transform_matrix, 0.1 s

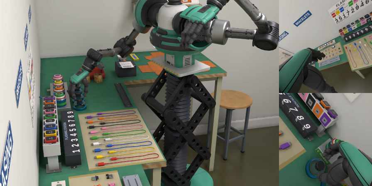R 474 -160 871, 0 -1 -100, 100 9 0, 44, tips 15 17 124, 24 76 125, 6 76 125, -10 40 67, -22 39 60. L 236 476 1279, 0 0 -100, -100 0 0, 96, tips 15 12 123, 21 -106 124, 4 -106 125, -13 -107 122, -28 -104 102. Base. Camera 1032 1515 1634, -44 -81 -39, -88 48 0
right matrix: -0.090 0.996 -0.001 0.474 0.996 0.090 -0.008 -0.160 -0.008 -0.001 -1.000 0.871; gripper: 0.044; thumb: 0.015 0.017 0.124; index: 0.024 0.076 0.125; middle: 0.006 0.076 0.125; ring: -0.010 0.040 0.067; little: -0.022 0.039 0.060
left matrix: 0.001 -1.000 -0.001 0.236 -1.000 -0.001 -0.001 0.476 0.001 0.001 -1.000 1.279; gripper: 0.096; thumb: 0.015 0.012 0.123; index: 0.021 -0.106 0.124; middle: 0.004 -0.106 0.125; ring: -0.013 -0.107 0.122; little: -0.028 -0.104 0.102
base: 0.000 0.000 0.000

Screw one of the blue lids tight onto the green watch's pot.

right matrix: -0.090 0.996 0.000 0.472 0.996 0.090 -0.008 -0.160 -0.008 -0.001 -1.000 0.856; thumb: 0.015 0.017 0.125; middle: 0.006 0.076 0.126; little: -0.021 0.039 0.060
left matrix: 0.001 -1.000 -0.001 0.236 -1.000 -0.001 0.000 0.476 0.000 0.001 -1.000 1.279
